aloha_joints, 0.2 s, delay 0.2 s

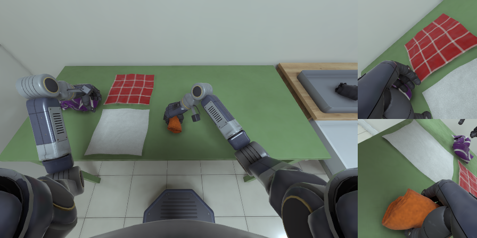R joints 9 39 -43 73 58 -82 -58, 479 26 816, 0 2 -100, -2 100 2, 28, tips 15 20 125, 21 64 126, 4 63 126, -13 62 122, -28 65 109. L joints 54 38 -32 98 32 -93 -8, 508 375 932, 0 0 -100, -100 0 0, 52, tips 15 -14 124, 21 -80 125, 4 -80 125, -13 -81 122, -27 -83 109. Torso joints 562. Base. Head 0 56. Camera 104 1 1411, 56 0 -83, 0 -100 0
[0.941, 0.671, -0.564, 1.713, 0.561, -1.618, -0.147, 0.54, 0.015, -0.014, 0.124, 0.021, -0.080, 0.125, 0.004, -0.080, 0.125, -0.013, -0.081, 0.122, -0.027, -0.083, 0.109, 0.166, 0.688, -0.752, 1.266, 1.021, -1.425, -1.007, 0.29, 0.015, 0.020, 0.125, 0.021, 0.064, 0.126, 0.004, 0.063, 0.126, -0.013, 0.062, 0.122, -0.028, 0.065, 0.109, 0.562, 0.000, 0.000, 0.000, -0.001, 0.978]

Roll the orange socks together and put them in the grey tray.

[0.941, 0.671, -0.564, 1.712, 0.561, -1.618, -0.147, 0.54, 0.015, -0.013, 0.124, 0.021, -0.081, 0.124, 0.004, -0.081, 0.125, -0.013, -0.081, 0.121, -0.027, -0.083, 0.109, 0.165, 0.686, -0.752, 1.264, 1.021, -1.423, -1.009, 0.00, 0.018, 0.053, 0.114, 0.020, 0.045, 0.120, 0.005, 0.050, 0.122, -0.013, 0.053, 0.122, -0.027, 0.056, 0.109, 0.562, 0.000, 0.000, 0.000, -0.001, 0.978]
